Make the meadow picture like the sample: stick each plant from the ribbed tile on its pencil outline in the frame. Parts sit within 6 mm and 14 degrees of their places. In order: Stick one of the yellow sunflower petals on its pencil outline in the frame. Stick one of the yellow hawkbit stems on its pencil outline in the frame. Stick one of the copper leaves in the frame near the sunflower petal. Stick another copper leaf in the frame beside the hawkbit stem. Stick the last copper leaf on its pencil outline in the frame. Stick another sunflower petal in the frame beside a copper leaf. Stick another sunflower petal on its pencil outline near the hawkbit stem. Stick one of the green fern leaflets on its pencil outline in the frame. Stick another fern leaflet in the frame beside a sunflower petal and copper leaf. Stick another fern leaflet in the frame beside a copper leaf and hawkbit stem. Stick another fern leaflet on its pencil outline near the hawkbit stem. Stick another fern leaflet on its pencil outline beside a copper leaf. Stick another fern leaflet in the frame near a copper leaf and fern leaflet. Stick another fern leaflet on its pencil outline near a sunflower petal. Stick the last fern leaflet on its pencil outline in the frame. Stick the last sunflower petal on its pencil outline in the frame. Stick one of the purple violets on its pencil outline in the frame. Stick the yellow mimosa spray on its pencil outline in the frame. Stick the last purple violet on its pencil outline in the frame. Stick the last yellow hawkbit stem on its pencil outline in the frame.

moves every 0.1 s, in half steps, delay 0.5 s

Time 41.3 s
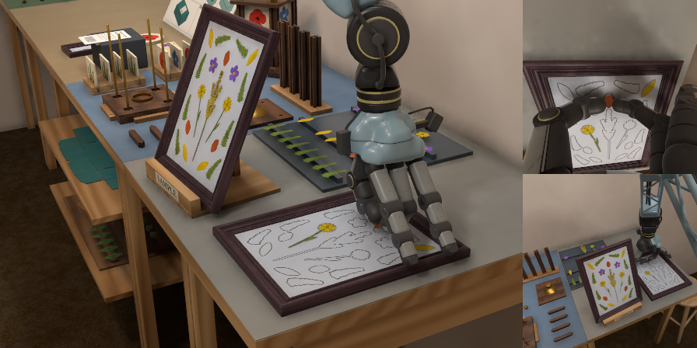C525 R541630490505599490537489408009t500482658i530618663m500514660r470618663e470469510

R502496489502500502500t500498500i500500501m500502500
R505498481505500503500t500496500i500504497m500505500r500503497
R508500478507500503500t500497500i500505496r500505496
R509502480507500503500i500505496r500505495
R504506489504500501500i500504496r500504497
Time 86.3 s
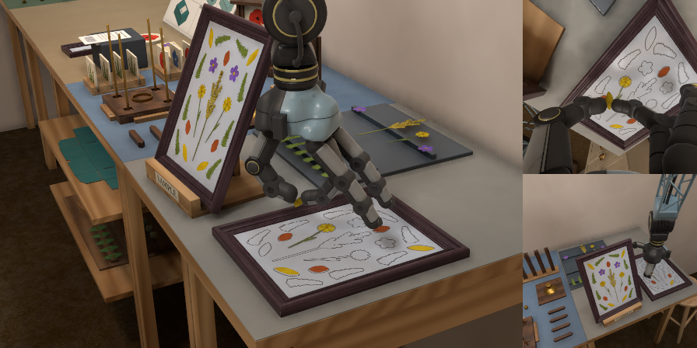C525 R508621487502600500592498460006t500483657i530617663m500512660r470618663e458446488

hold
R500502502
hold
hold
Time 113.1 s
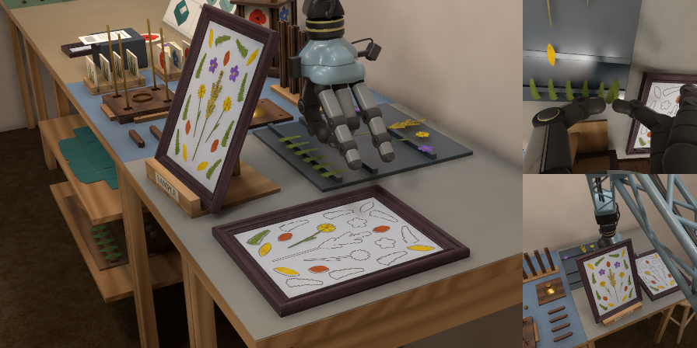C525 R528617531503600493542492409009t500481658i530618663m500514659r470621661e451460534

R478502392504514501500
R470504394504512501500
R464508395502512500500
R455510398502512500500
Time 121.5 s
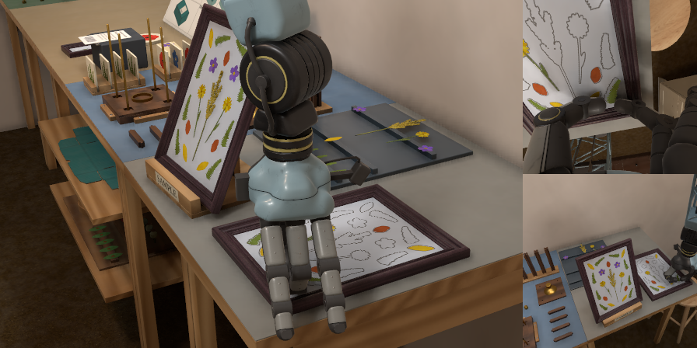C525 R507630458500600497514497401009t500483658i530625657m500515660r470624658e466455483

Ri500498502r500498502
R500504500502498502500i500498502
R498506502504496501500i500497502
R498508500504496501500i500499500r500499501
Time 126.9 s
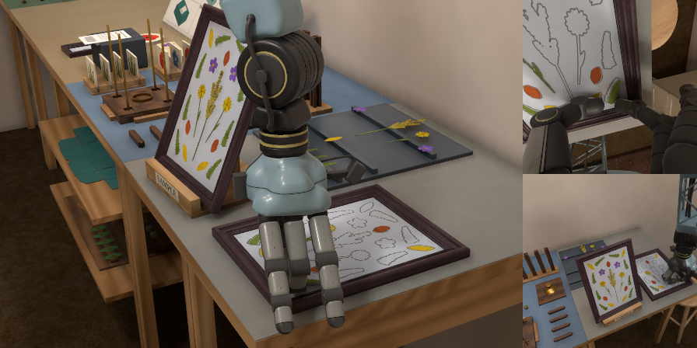C525 R506631458501599488516488402015t500479658i530617663m500518660r470621661e466457493

Rt500503501
Rt500503501
Rt500503501
Rt500503501
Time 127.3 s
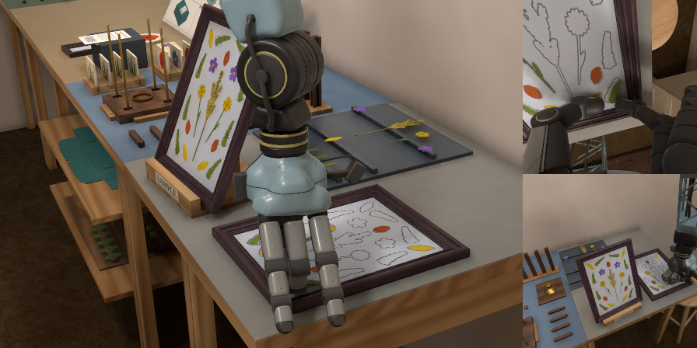C525 R506631458501599488516488402014t500481657i530624658m500518660r470621660e466457493

Rt500503501
Rt500503500
Rt500503500
Rt500503500
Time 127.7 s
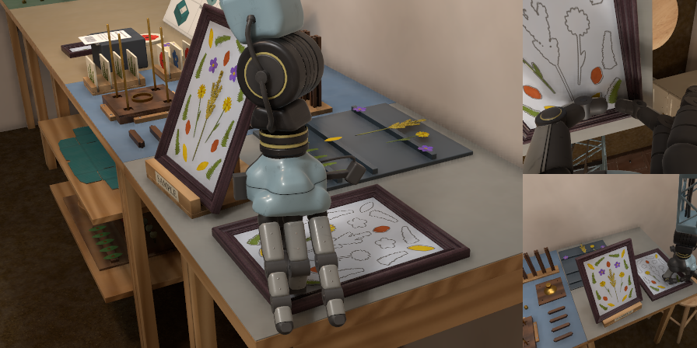C525 R506631458501599488516488402010t500485657i530624658m500518660r470621661e466457493

Rt500499500i500499500m500498499r500503497
Ri500498501m500497499r500502498
Ri500499501r500501499
Ri500501499
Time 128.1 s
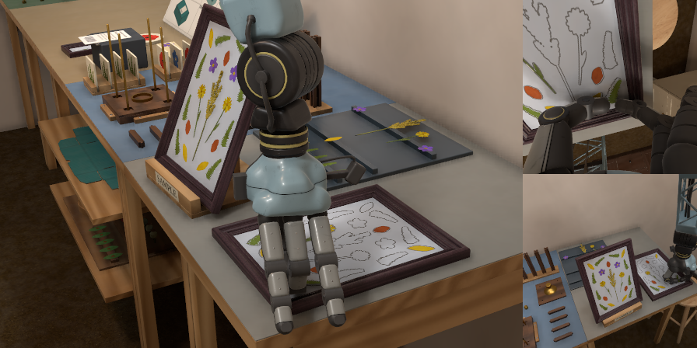C525 R506631458501599488516488402006t500489658i530624658m500518660r470621661e466457493

hold
Rr500502498
Ri500498501
hold
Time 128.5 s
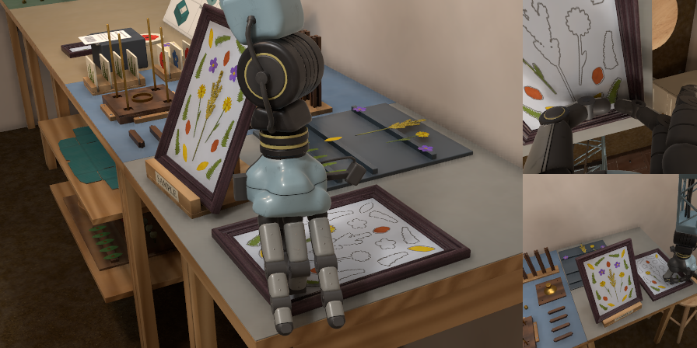C525 R506631458501599488516488402004t500489657i530618663m500516660r470619662e466457493

hold
R500504500506500501500
R500506498513500502500
R501504496510500500500
hold
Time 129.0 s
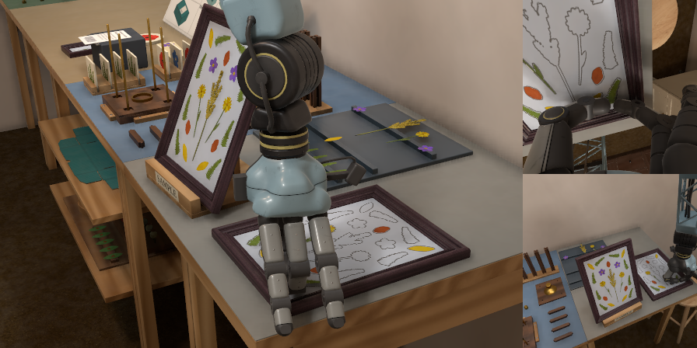C525 R506631458501599488516488402004t500489657i530618662m500516660r470616664e466457493

Ri500499501
hold
Rr500505496
R500502498502500500500t500497501i500502499
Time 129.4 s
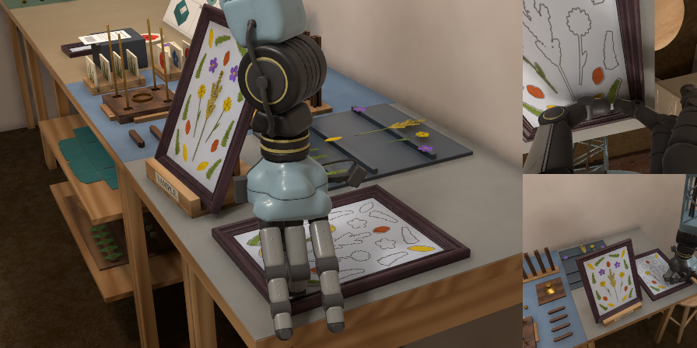C525 R507632458501600494516494402004t500488656i530618662m500515659r470616664e467456485

R501502496504500501500t500494501i500505496m500501500r500508493
R501504494t500492502i500506495m500502501r500505495
R501504496500500500500t500492502i500505495r500504496
R500502498498500498500t500493502r500505496
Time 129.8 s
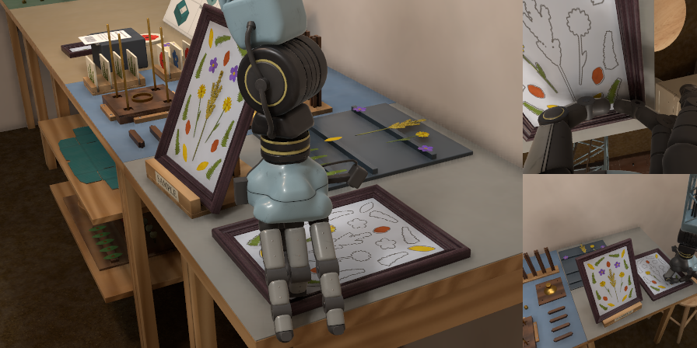C525 R507632458501600494516494402003t500489656i530617663m500516659r470617664e467456485

R498500500496500499500t500493503m500502501r500505496
R498496500m500503501
R500494500t500495503
Rm500501500
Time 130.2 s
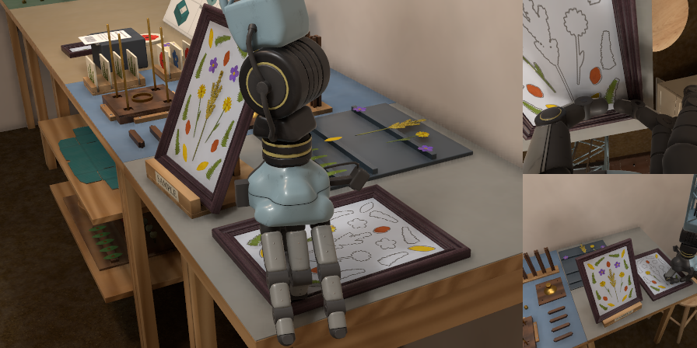C525 R507632457500600496516496401008t500484656i530623658m500516659r470620661e467456482

R500498500t500499501
Rt500501500m500499500
Rt500502499
Rt500500499m500501500
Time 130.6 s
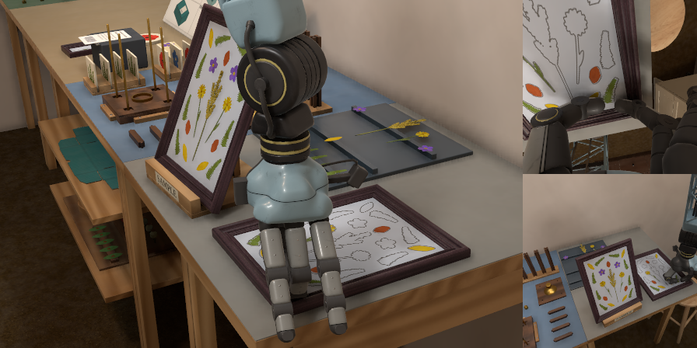C525 R507631457501600494516494402016t500479658i530624657m500518660r470624658e466456484

R503500508504500501500t500500499m500502500e501500484
R507500515509500502500e501498473
R509500515511500502500e503500471
R508500519511500502500e501500473
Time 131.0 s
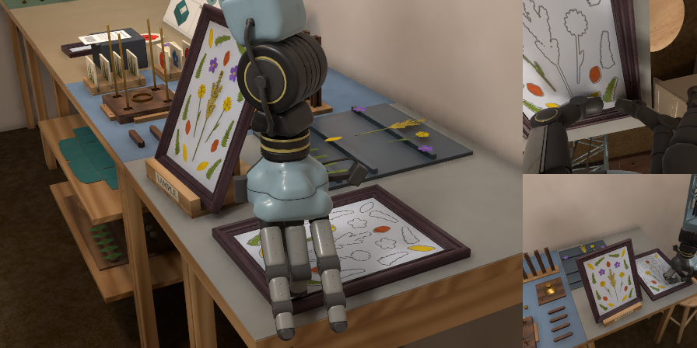C525 R507631457501600494516494402016t500478659i530625656m500518660r470623658e466455484

R509500517510500500500e501500471
R509500517508500501500e501500473
R504504509506500501500e505504481
R501510504e506508489
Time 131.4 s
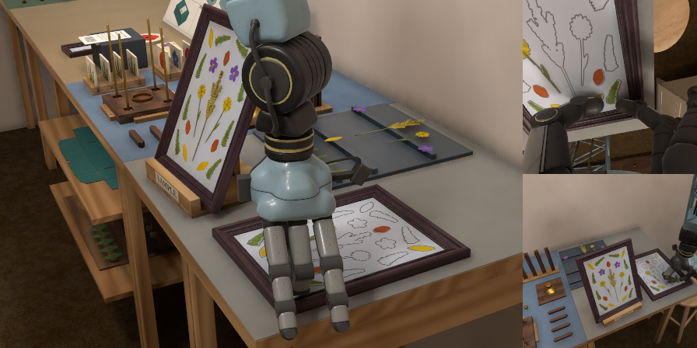C525 R508631459500600499516499401018t500478658i530625656m500520660r470623658e467455480

Re503506493
hold
hold
Rm500501502
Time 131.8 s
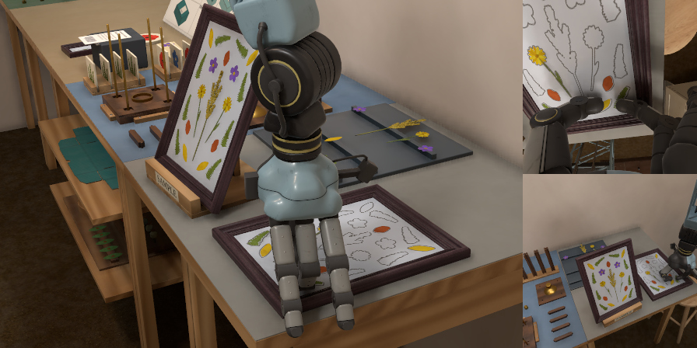C525 R509631463499600505516505401018t500478658i530625656m500520660r470623658e467456476

hold
R503496504m500501503
R506488511
R519478525m500501502
R530472541m500500499
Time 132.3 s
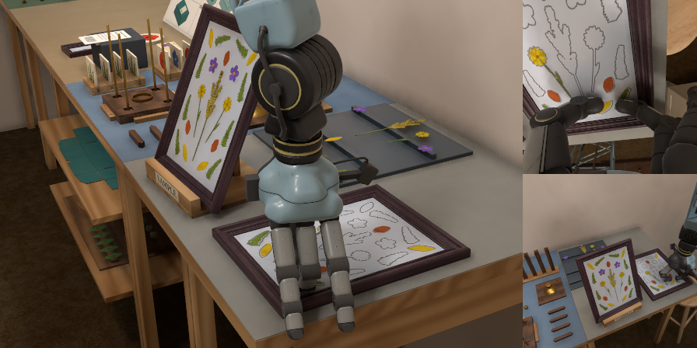C525 R509631463499600505516505401017t500478658i530625656m500519659r470623658e467456475

R540472564
R545474581
R545478589
R540482594
R534486595
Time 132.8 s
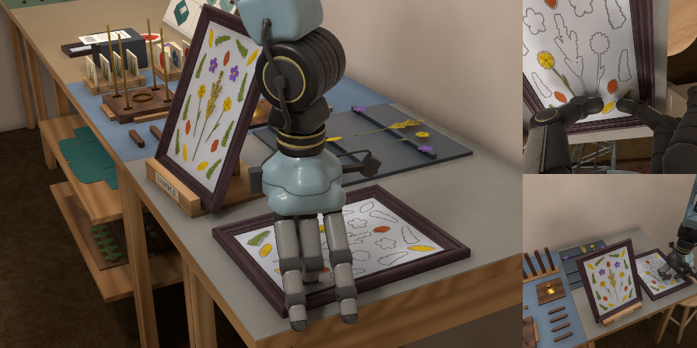C525 R512628466499600505516505401019t500478658i530625656m500520662r470623658e466454481

R526488599
R519490602498496498500
R512492601496492499500
R505492603494488499500
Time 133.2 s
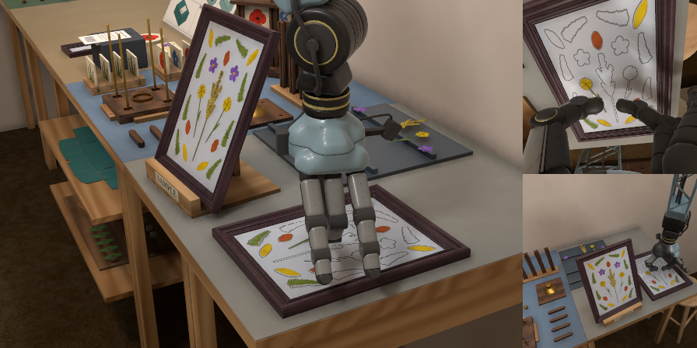C525 R521623484499600505516505401018t500478658i530625656m500520660r470623658e464455496

R499494604494484499500
R492494603493480497500
R486498602493480497500
R478500602491480496500
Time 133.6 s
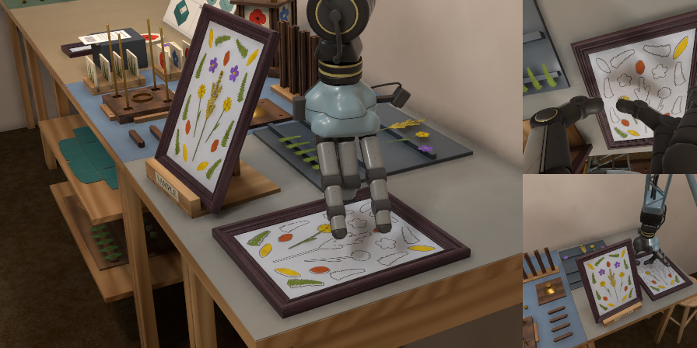C525 R526620506499600504518504402018t500478658i530625656m500520660r470623658e461457511

R470500601491480496500
R463502596491480496500
R458504593493480497500
R453510588493482497500
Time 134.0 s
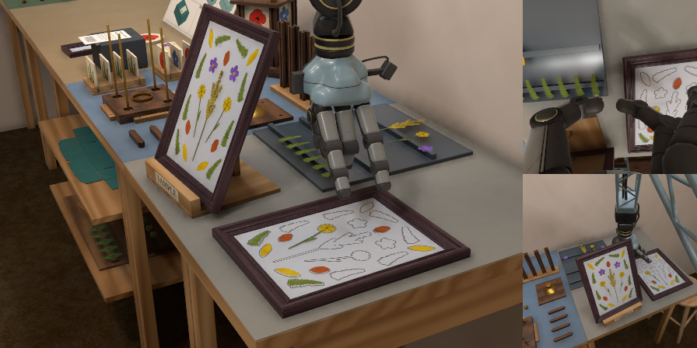C525 R525619529500600499531499405018t500478658i530625656m500520660r470623658e454459528

R452514580495486497500
R459518562495490497500
R467520543498494498500
R480520522
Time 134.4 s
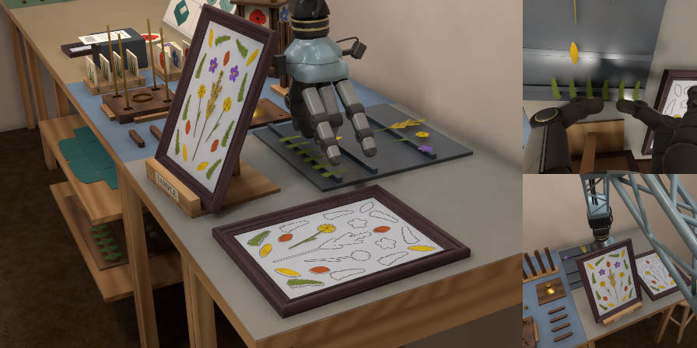C525 R518619550503600493545492411018t500478658i530625656m500520660r470623658e444460544

R491514508
R498506502
hold
hold
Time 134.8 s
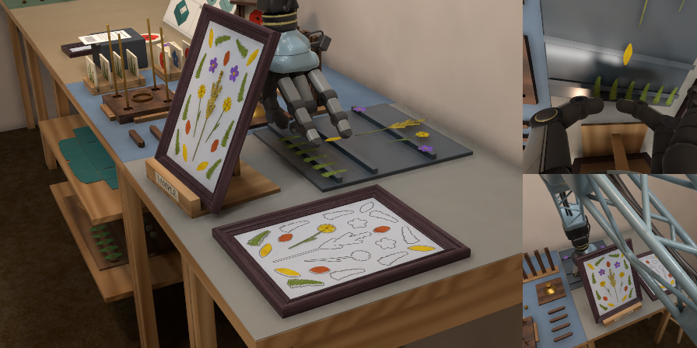C525 R509623566506599489553487416018t500478658i530625656m500520660r470623658e435463554

hold
R500510498
R500520498
R502520498
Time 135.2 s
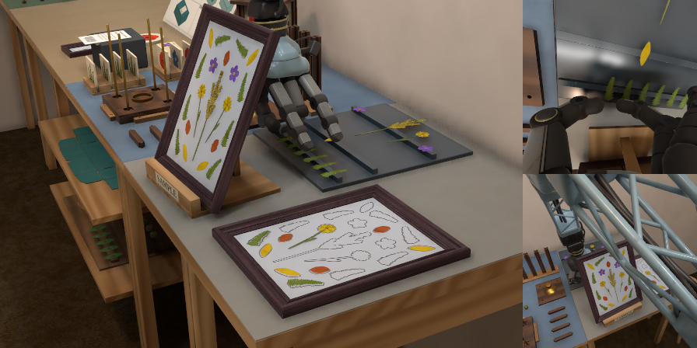C525 R507625568506599490553488416018t500478658i530625656m500520660r470623658e435464555

R502512500
R500504500
hold
hold
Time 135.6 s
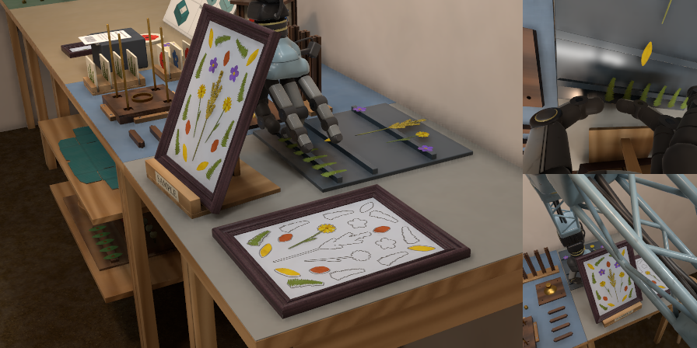C525 R507627568506599490553488416018t500478658i530625656m500520660r470623658e436466556

Rt500501500m500498500
Rt500505500m500495500
Rm500495500
Rt500504500m500495500
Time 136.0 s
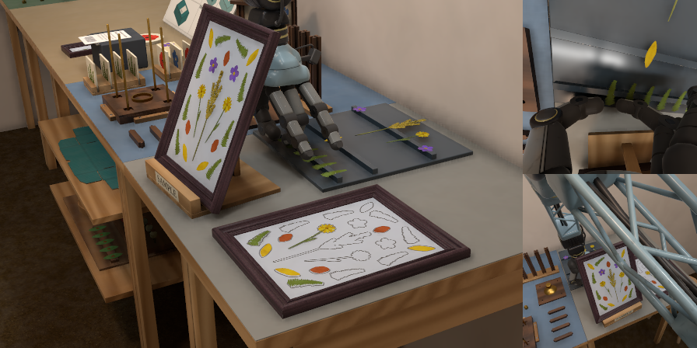C525 R507629568506599490553488416018t500478658i530625656m500520660r470623658e437467556

Rt500500501m500499500
Rt500499500i500499502m500499499r500500499
Rt500499499i500498502m500499499r500499501
Rt500501499i500495504m500498499r500499501
Ri500494505
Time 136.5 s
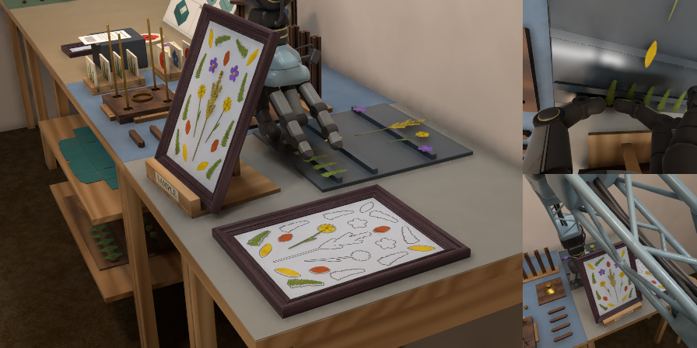C525 R507629568506599490553488416010t500482658i530625656m500516660r470623658e437467556

R500496500t500501500
R500490500r500499500
R504484497
R511482492i500499501m500499500r500499501
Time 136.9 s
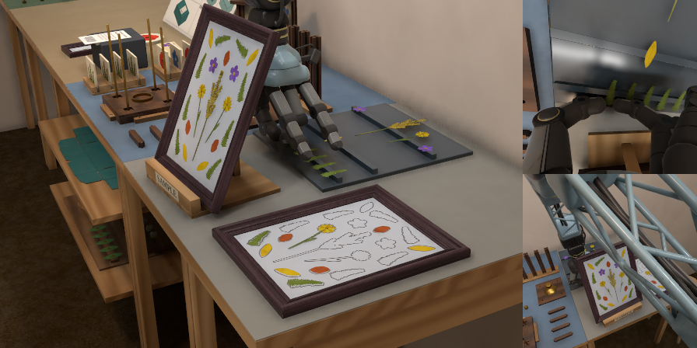C525 R507629568506599490553488416010t500482658i530622659m500515660r470621660e437467556

R526478477500498502500r500498502
R542476464502494502500
R555476445505490503500t500501500m500499500r500499501
R562476428507488503500
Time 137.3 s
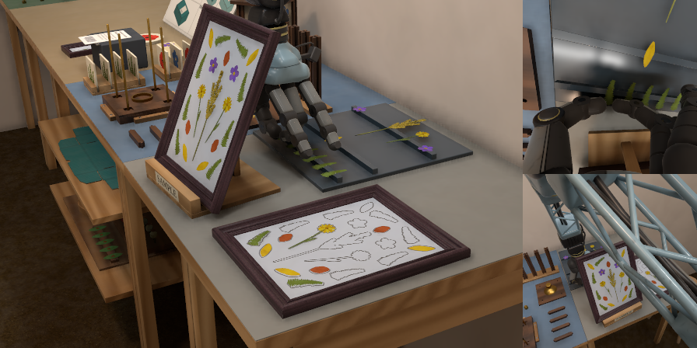C525 R507627568506599490553488416008t500482658i530618662m500514659r470620661e436465555

R560480416507488505500
R553484411507486505500r500501499
R542490407507486505500
R531490401505486505500
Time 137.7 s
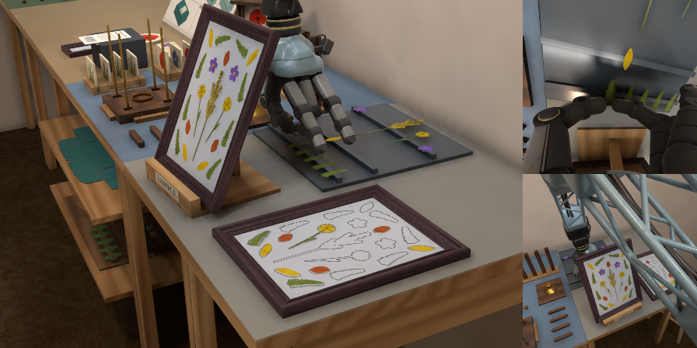C525 R516622560506599491557490418007t500482658i530618663m500513660r470619662e442463548

R513492396505488505500
R497496397505490505500
R479500398505494503500
R466500403502496502500
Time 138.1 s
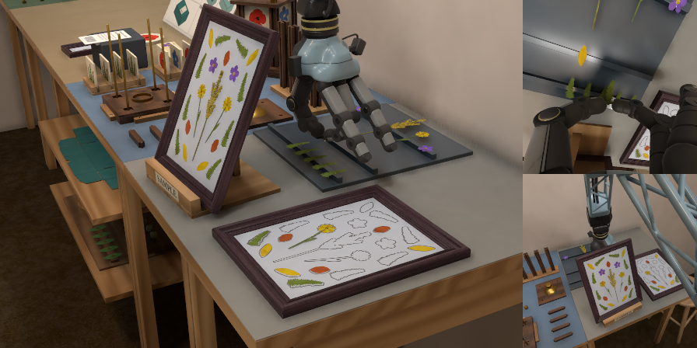C525 R527619541503600497565495424007t500483658i530618663m500513660r470618663e453460530

R452504407
R444510415
R437516424
R437520432
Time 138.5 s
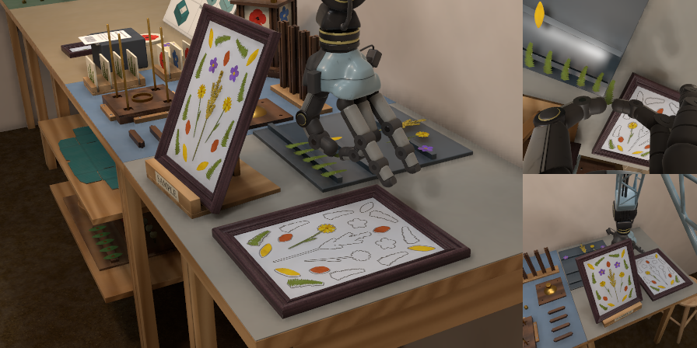C525 R528618519500600500571500429007t500483658i530618663m500513660r470618663e459455512

R446524451
R460528469
R477524484
R491516494
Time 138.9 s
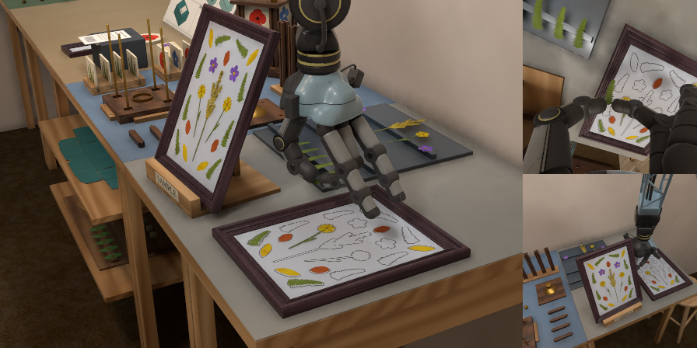C525 R516620500500600500572500430007t500483658i530618663m500513660r470617663e459450500

R498508498
hold
hold
hold
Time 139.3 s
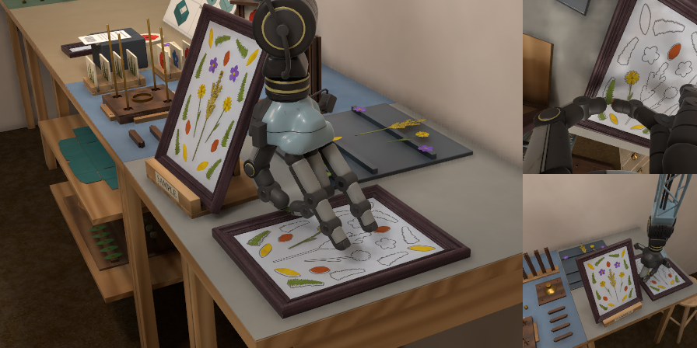C525 R507625492500600500571500430007t500483658i530618663m500513660r470617663e460450495

R500508502500510498500
R501516504500520498500
R498516502500516500500
R500512500
R500506498500502500500
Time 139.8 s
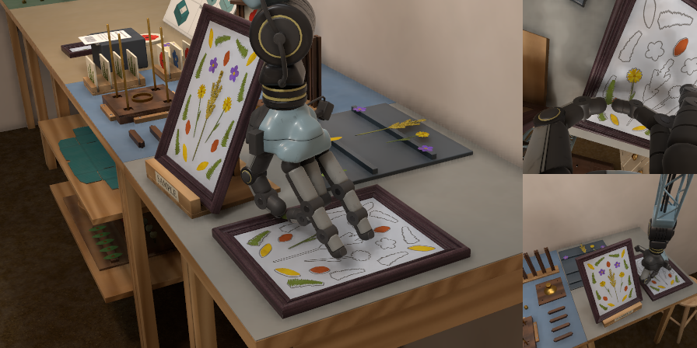C525 R507626492500600500571500430007t500483658i530618663m500513660r470617663e461451495

hold
hold
Rr500504497
R500502500t500499500i500502499m500501500r500505496
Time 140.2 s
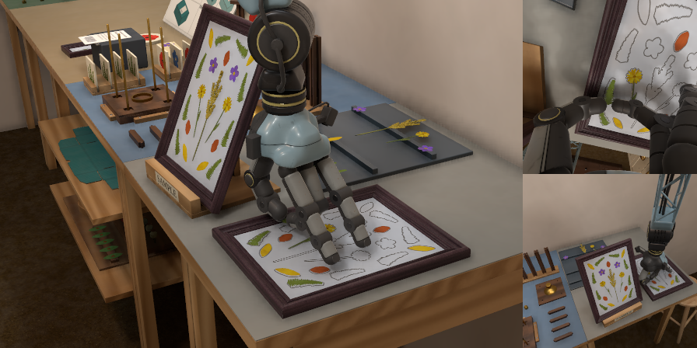C525 R507629492500600500564500423007t500483658i530618663m500513660r470617663e463453496

R500500500t500497500i500505496m500505500r500505496
R500498500t500495500i500506495m500507500r500504496
R500496500i500505496r500503497
R498496500
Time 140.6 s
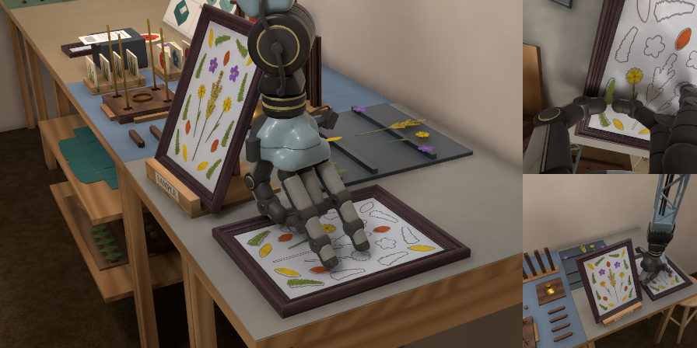C525 R507629492500600500564500423007t500483658i530618663m500513660r470618663e463454496

Rt500498500
Rm500501500
Ri500502498
hold
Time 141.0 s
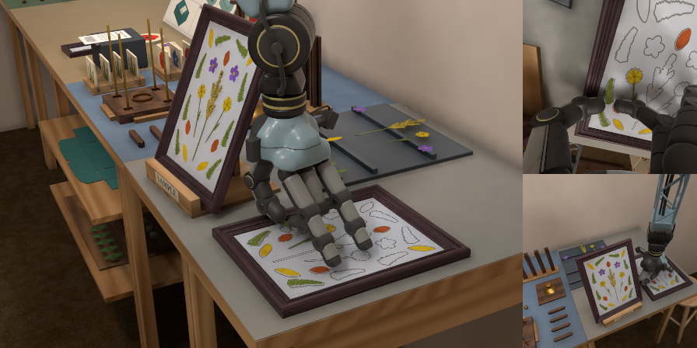C525 R507629492500600500564500423016t500479658i530624658m500519660r470623658e463453496

Rt500502500m500498500
R502500500500492500500t500501500i500501499m500499500r500498502
R502500498500482500500t500501500i500502498r500501500
R499500496500470500500t500501500i500501499m500499500r500499501
R499502494500460500500i500500499r500498502
R501502494502454502500i500503498r500500499
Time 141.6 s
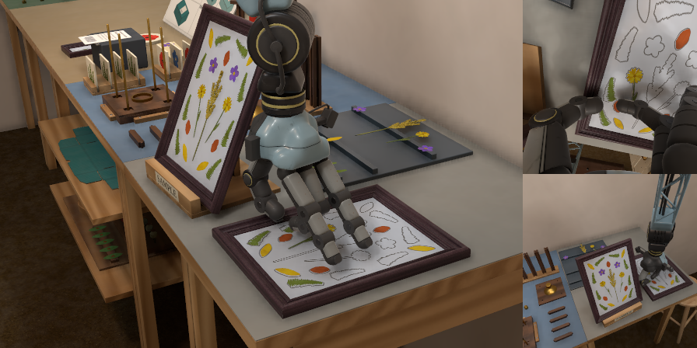C525 R507629492500600500564500423020t500477658i530623659m500520660r470624657e462453497

R501502492502450502500i500505496
R501502492500450502500i500504496r500503497
R501500494500452500500r500505496
R501500496500458500500i500501499
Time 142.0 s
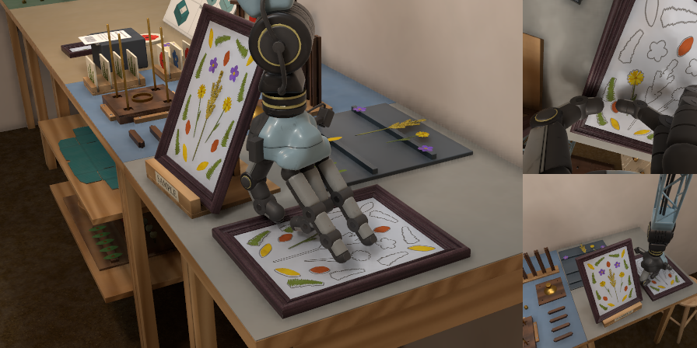C525 R507629492500600500576500435017t500479658i530622660m500519660r470623658e463453494

R501500494500466500500i500504496
R499502496500476502500r500501499
R500502498500484502500
R500500498
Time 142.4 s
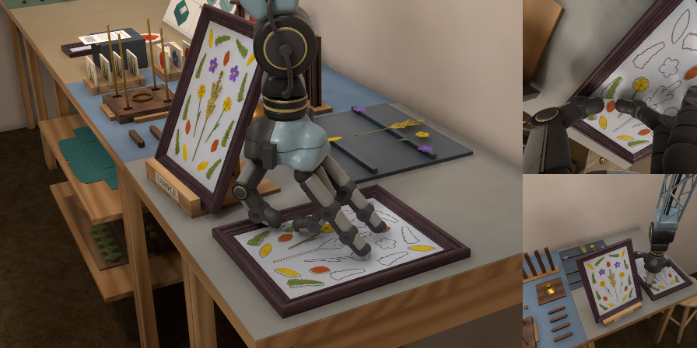C525 R507630490499600500594501467016t500479658i530623659m500518660r470621661e464453487

hold
hold
hold
R500504500
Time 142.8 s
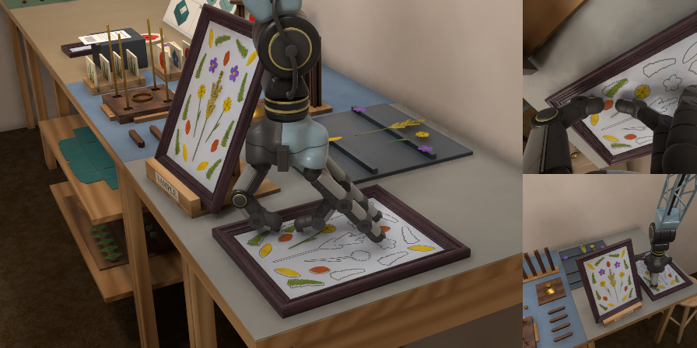C525 R507630489499600500600501490016t500479658i530622660m500518660r470625657e465454484

R502508500
R502508500
R500506500
Ri500503498
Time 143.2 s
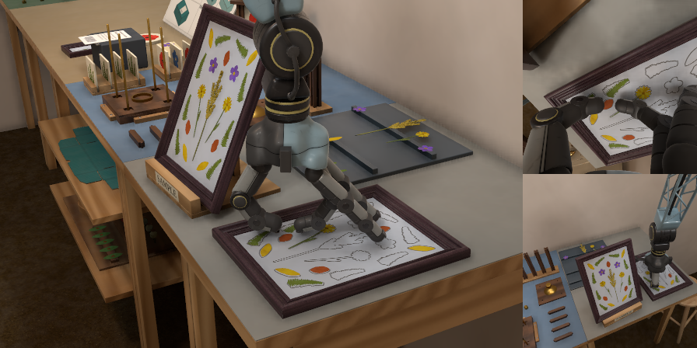C525 R507630489499600500600501492016t500479658i530622660m500518660r470625657e465454484

Ri500503497
R500500500500498500500i500503497
R500500500i500502498
R500500500500500500500i500501500
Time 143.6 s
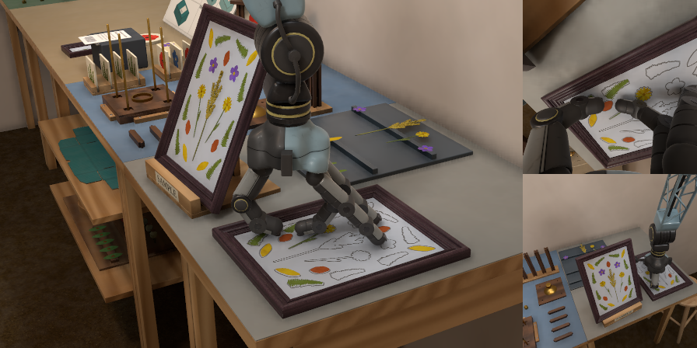C525 R507631489499600500600501492016t500479658i530622659m500518660r470625657e466455484

R499500504
R497500507i500499501
R496500509
R496500509
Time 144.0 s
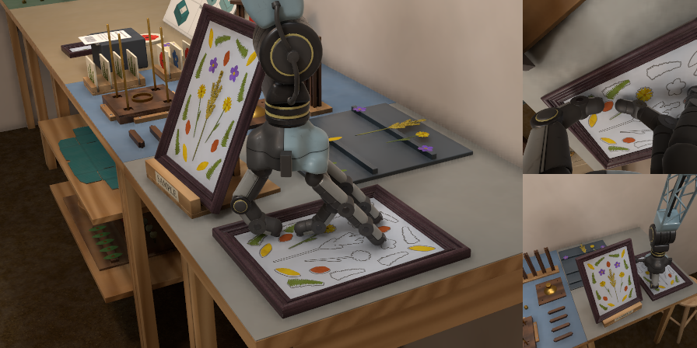C525 R507631489499600500600501493016t500479658i530625656m500518660r470625657e466455484

R497500507m500501501
R497500507
hold
R498502502
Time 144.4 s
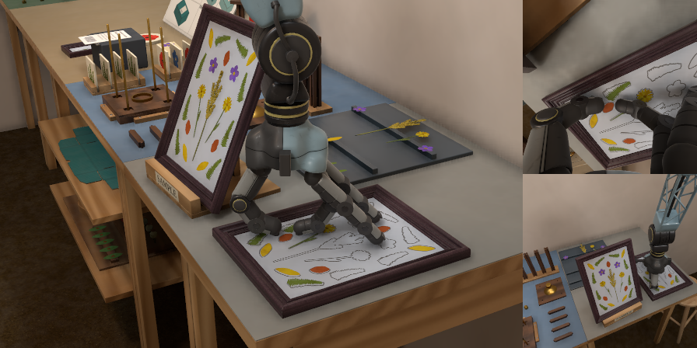C525 R507631490499600500600501492016t500479658i530624658m500518660r470625657e466455485

R500500500
R500498498
R500496498
R500494498
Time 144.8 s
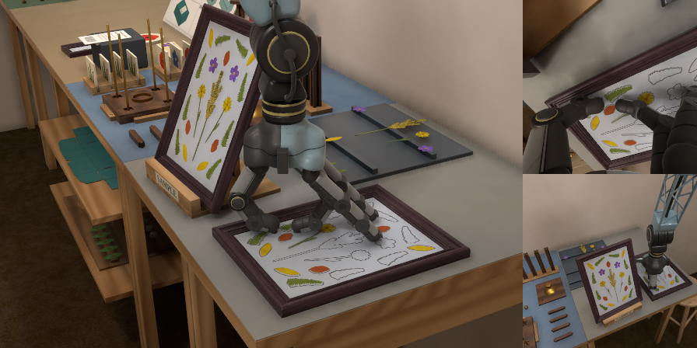C525 R506631492499600500600501492016t500479658i530624658m500519660r470625657e465454486

R502494498
hold
R500500500
hold
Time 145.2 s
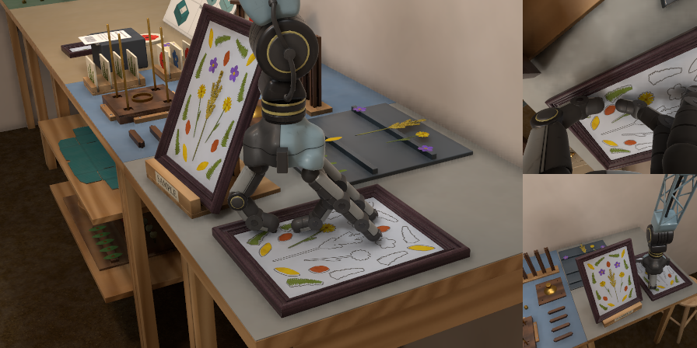C525 R506631491499600500600501492016t500479658i530623658m500519660r470625657e465454486

R500500502
R511500504500500498500
R520500509499500494500
R524500510499500494500
R524500510501500494500
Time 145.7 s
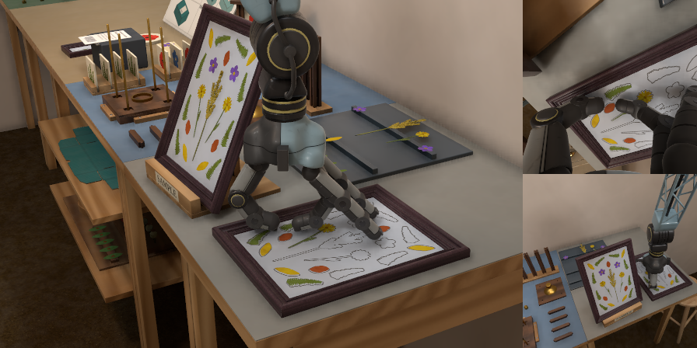C525 R506630491499600500600501492016t500479658i530623658m500519660r470625657e465454486

R524500510501500494500
R522500510499500494500
R514504508
R504508501
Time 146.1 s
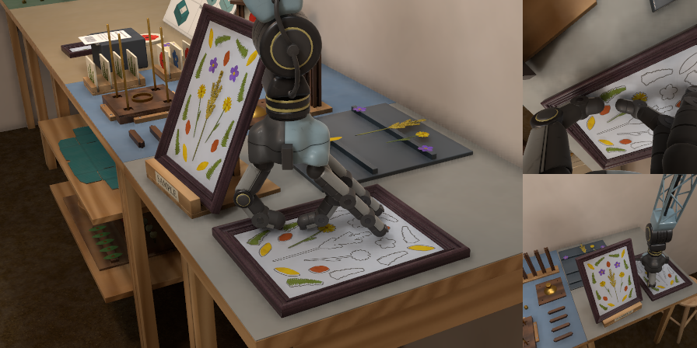C525 R510630493502600500600498492016t500479658i530623658m500519660r470625657e465454488

R502508498
R500504500
Rm500499500
R500504500t500500501
